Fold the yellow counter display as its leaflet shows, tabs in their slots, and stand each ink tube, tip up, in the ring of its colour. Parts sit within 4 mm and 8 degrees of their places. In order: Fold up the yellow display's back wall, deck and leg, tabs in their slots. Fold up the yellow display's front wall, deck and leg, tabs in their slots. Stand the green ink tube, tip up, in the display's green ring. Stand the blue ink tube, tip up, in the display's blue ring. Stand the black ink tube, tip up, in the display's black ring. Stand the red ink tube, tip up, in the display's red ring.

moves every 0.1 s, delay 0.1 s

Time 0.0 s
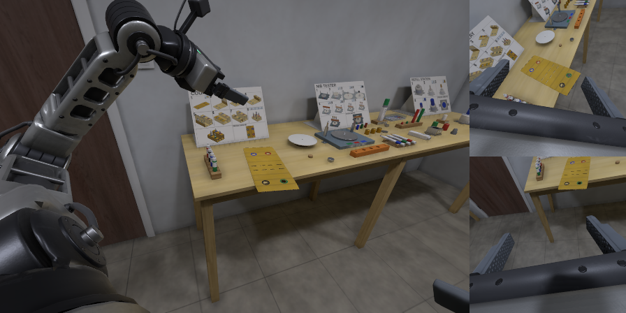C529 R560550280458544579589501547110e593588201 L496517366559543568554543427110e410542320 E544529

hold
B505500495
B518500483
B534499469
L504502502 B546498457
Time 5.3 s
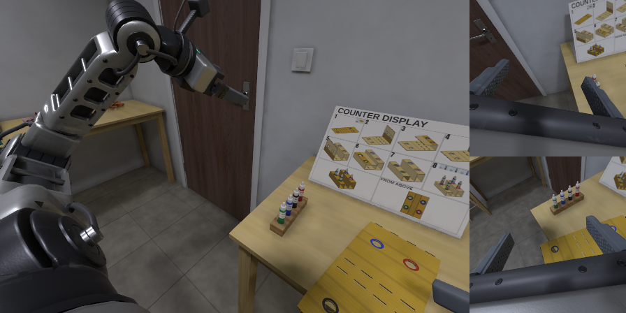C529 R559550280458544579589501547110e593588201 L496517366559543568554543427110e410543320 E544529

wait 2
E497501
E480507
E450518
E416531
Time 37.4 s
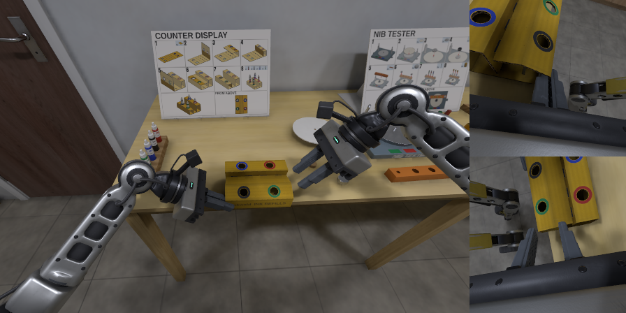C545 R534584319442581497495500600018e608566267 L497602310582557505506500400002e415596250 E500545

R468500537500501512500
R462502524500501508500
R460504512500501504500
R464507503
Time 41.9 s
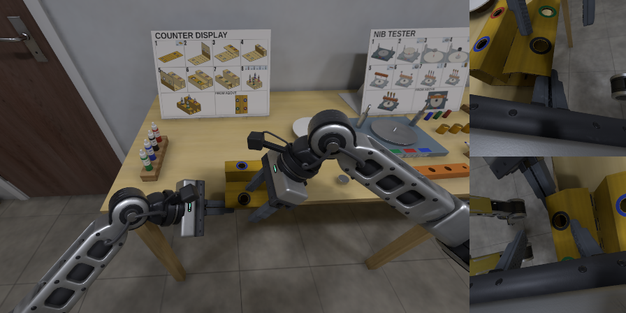C545 R507593306450586497496500600065e592575276 L497602309581551530504547412002e412597237 E500545

R501519514 L501501498
R501516509
L501501498501502501500
R500503499 L500501499
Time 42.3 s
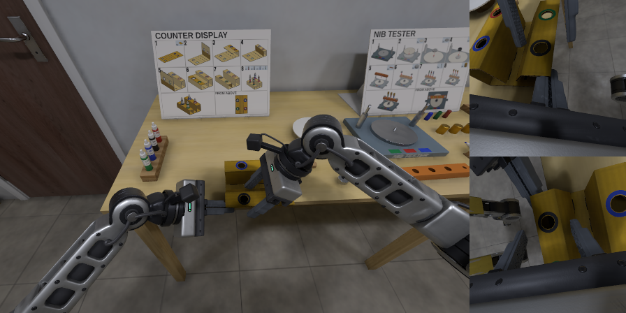C545 R507598311450586499496499600066e592576276 L497602309582550530504546411002e412597237 E500545

hold
R500502499499500499478
R500501499
R500500499500500500500
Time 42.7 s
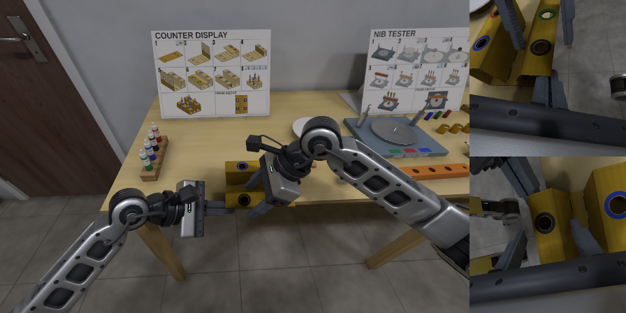C545 R507598311450587499497499600053e591576276 L497602308582550529503547412002e411597237 E500545

R500500498
hold
hold
R500499498
hold
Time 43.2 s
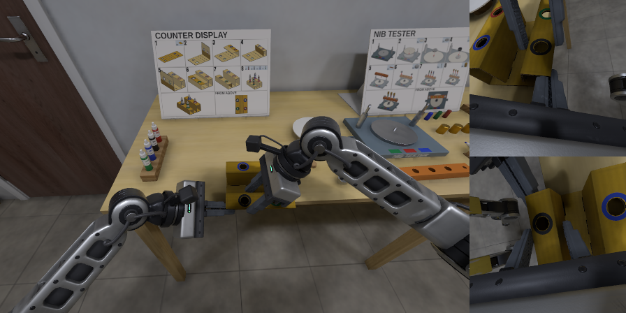C545 R507598311450587499497499600046e592576276 L497602308582550528502547412002e411597237 E500545

R500499499 L499501502499499501500
R500498500 L499501503493499501500
R500498502 L499501504487498501500
R500498504 L499501504484498501500
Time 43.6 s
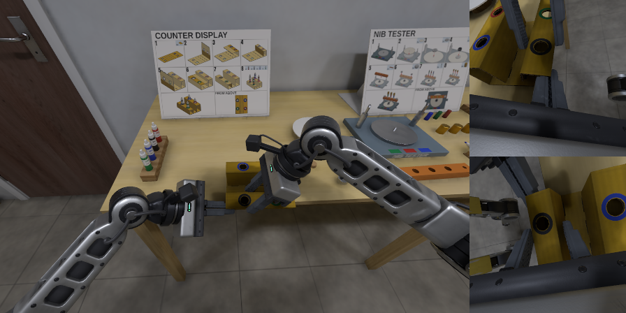C545 R507598311450587499497499600046e592576276 L497602308582551526502543410002e411597238 E500545

R500498504499499500500 L499501504484498501500e508500516
R500499504 L499501504484498501500e509500516
R500500504 L500501504483498501500
R500500504 L500501504483498501500
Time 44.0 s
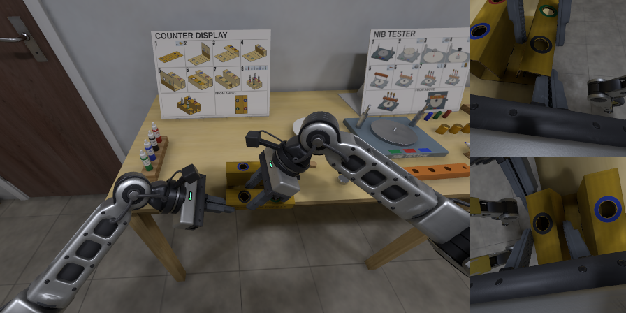C545 R507597313450587499496499600046e591575277 L497602309582555514503521402002e414597245 E500545

R499500504 L499501503484499501500
L499501503490499501500
hold
R500500499
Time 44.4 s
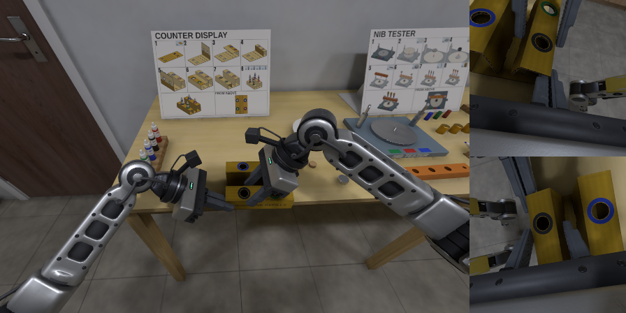C545 R507597315450587499496500600046e590575278 L497602309583556503503500400002e416596250 E500545

hold
R500500499500500500493
R500501499
hold
hold
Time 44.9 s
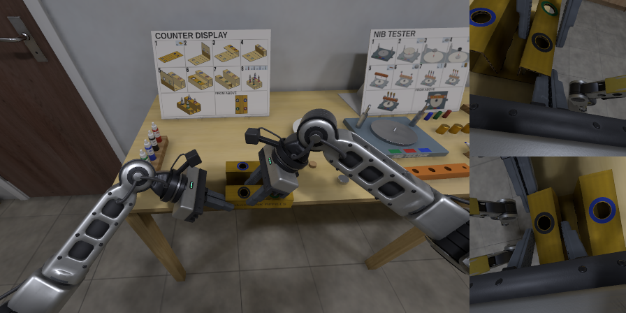C545 R507597315450587499496500600041e590575278 L497602310583556503503500400002e416596251 E500545

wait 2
R500502500
hold
R500503500
R500505500
R500507500
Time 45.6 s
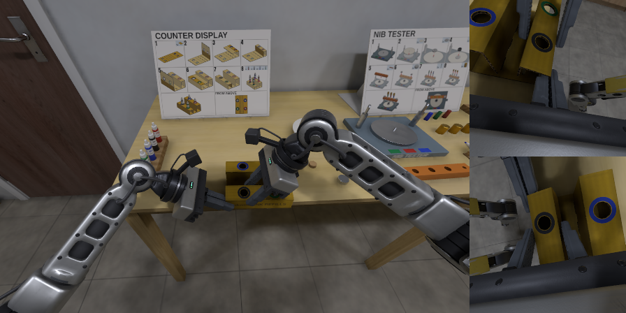C545 R507597315450587499496500600041e590575278 L497602310583556503503500400002e416596251 E500545

R500508500
R500508500
R500508500
R500508500
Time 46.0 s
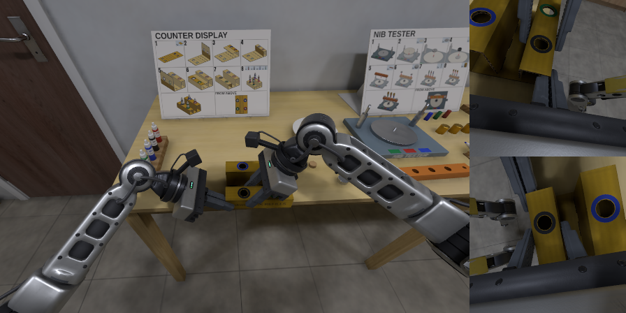C545 R507599315450586499496499600041e590576277 L497602310583556503504500400002e416596251 E500545

hold
R501505499499500500492
hold
R501505500
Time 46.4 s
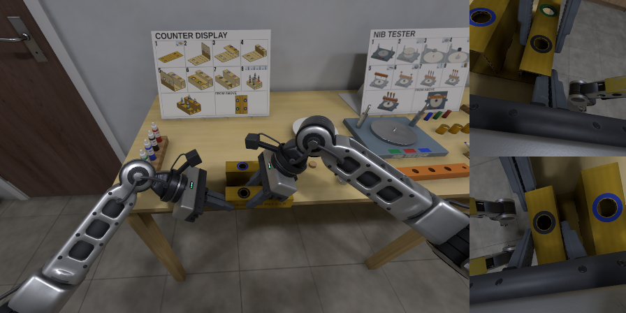C545 R507600315449586498496500600039e591576277 L497602310583556503504500400002e416596251 E500545

R501506500
R501507500
R501508500
R501509500
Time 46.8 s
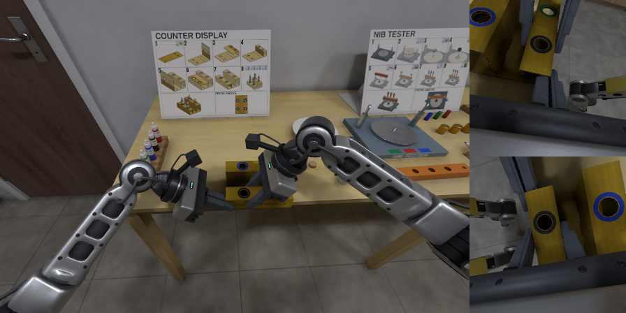C545 R507600315449586498496500600039e590576277 L497602310583556503504500400002e416596251 E500545

R501510500
R501511500
hold
hold
R501507500499500498515
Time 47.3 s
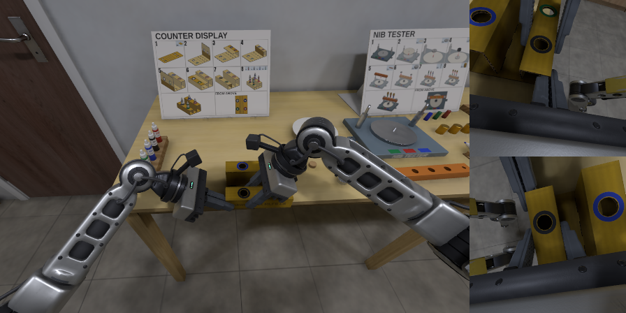C545 R506601315449586499496499600039e591576276 L497602310583556503504500400002e416596251 E500545

R501502500500500498512
R500498500
R501491500
R507482500 L500501500
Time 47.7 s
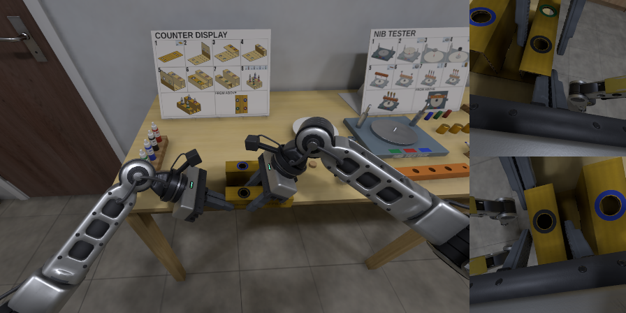C545 R507600315450587498496500600051e591575277 L497602310583556503504500400002e416596251 E500545

R513475499
R512483491
R508496485
R504504489
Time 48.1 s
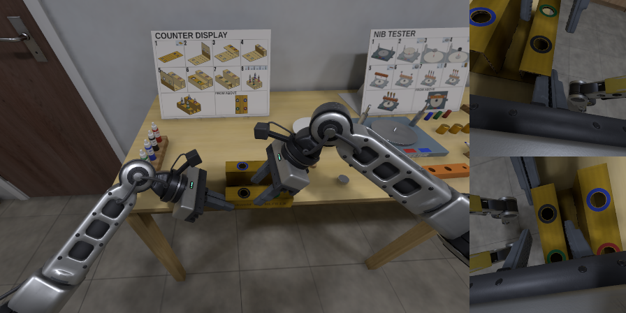C545 R511593312450587499496499600051e595573276 L497602310583556503504500400002e416596251 E500545

R501507496
hold
R500501500
R500495500499500500500
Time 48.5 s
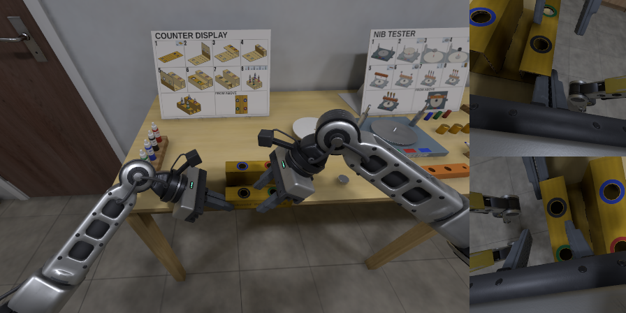C545 R512594310450587499496499600051e596573275 L497602310583556503504500400002e416596251 E500545

R500489500
R500490501
hold
hold
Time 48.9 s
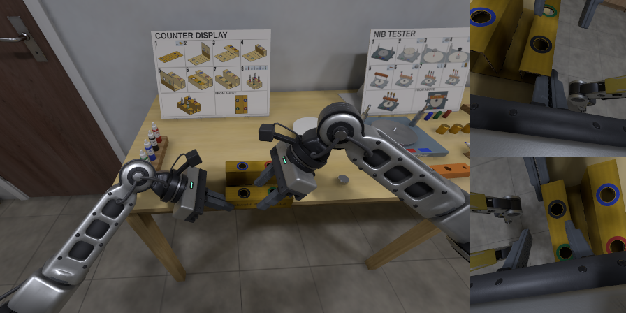C545 R512591310450587498496500600051e596572276 L497602310583556503504500400002e416596251 E500545

hold
R505490500 L500501504
R511479500 L500501509
R514475500e506491502 L500500516
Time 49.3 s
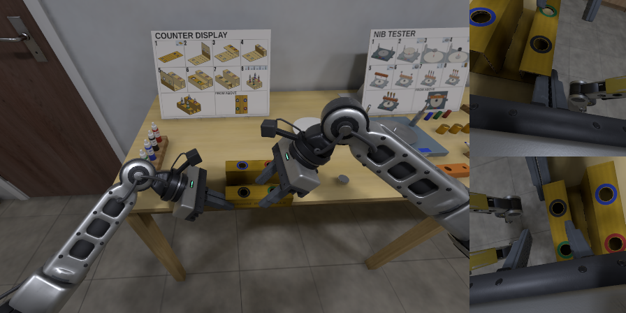C545 R513588310450587498496500600051e596571276 L497602311583556503504500400002e416596251 E500545

R513476500 L499500520
R510480501 L499501521
R508485501 L500501518
R504492500 L500501511
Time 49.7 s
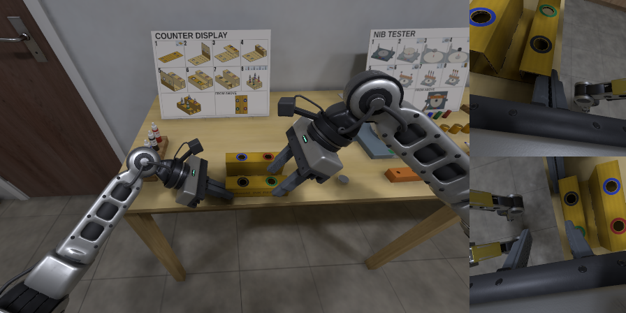C545 R519578310450587498496500600051e599567277 L497602319583556503504499400002e418594257 E500545

hold
hold
hold
R510499510501503507500 L499501500500499501514
R521497519502507514500 L498500500500499501511
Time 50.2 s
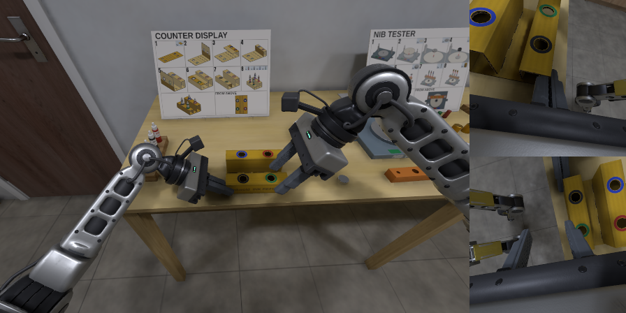C545 R519577310450587498496500600051e599566278 L497602321583556503504500400002e419594259 E500545

R526496522502509517500 L494496500500500501500
R524496522502509517500 L485493500
R524496522501509516500 L476490501500497500500e488498494
R524495522501508516500 L471486501500494500500e485498490
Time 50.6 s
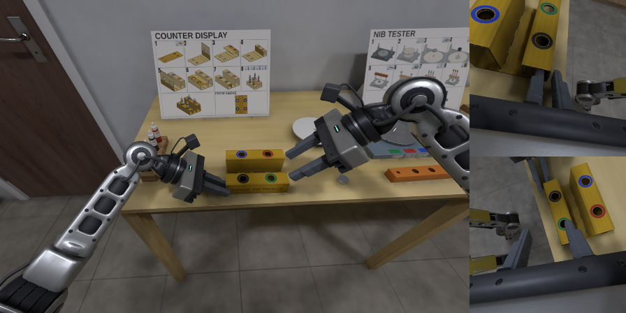C545 R529575319432573507509498600051e608568266 L493601321582557503504500400013e416593259 E500545

R524495522502508517500 L472484503500489500500
R524495521502508516500 L473484506500484500523
R518497515502506511500 L474485506500482500500
R509498508501504506500 L474486506500481500500
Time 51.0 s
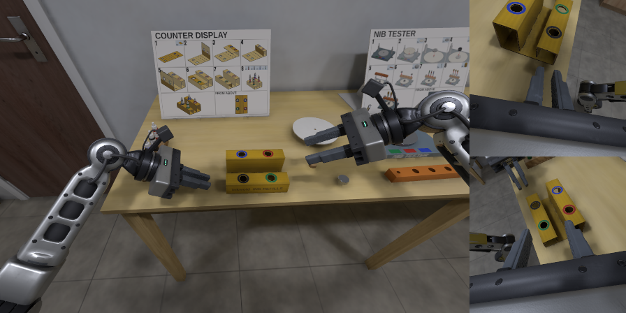C545 R540573329417553518521500598051e611570257 L481594322580557517521500402013e409592253 E500545

R503499503 L474489507500481500500
L474492507500481500500e495501482
L474494506500482500500
L473495505500482500500
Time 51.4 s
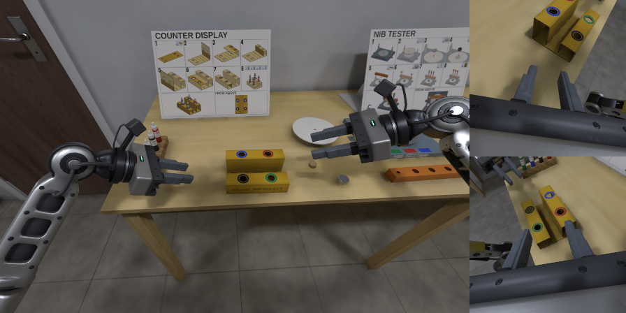C545 R542572331415548521524500597051e611571255 L468589325571557542551500414036e404592243 E500545

L472496506500481500500
L473497506500481500500
L473497505500482500500
L472497505500482500500e505505487
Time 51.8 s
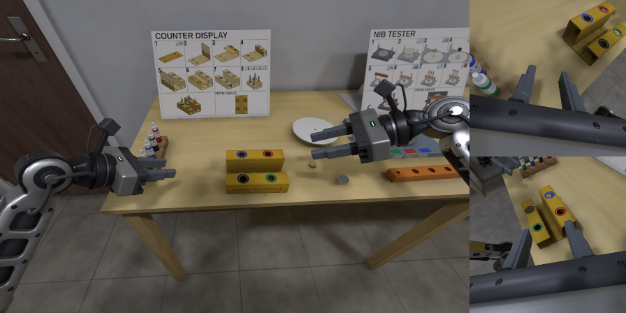C545 R542572331415549521524500597051e611571255 L455587328556558560573499432036e403592236 E500545

L472497505500481500500
L472497505500481500500
L472497505500481500500
L474498504500483501500
